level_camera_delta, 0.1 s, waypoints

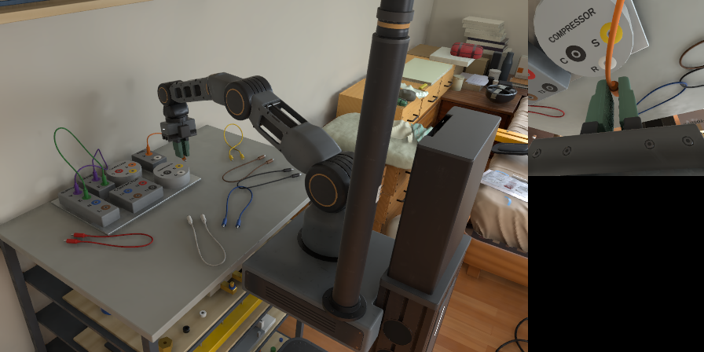R -235 661 1261, 12 98 -18, 80 1 60, 10. Base. Camera 772, 2 50 86, 100 -4 0

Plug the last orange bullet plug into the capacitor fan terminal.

R438470510525495521490 B500500500
